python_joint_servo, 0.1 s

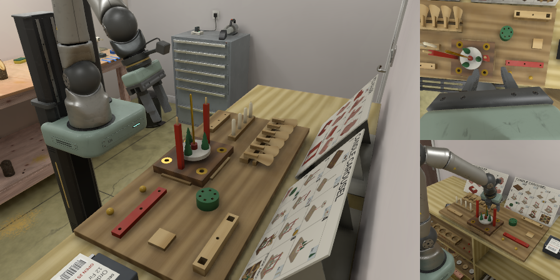R joints 17 -1 -4 127 19 38 -43, 443 -107 1063, 36 8 -93, 16 -99 -2, 50. Torso joints 517. Base. Camera 903 -687 1381, -42 77 -48, 88 48 -1
arm.servo_j([0.305, -0.019, -0.063, 2.209, 0.335, 0.656, -0.756])
arm.gripper.move(0.050)
torso.move(0.517)
base.move(0.000, 0.000, 0.000)

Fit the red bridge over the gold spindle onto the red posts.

arm.servo_j([0.332, 0.042, -0.093, 2.157, 0.375, 0.732, -0.978])
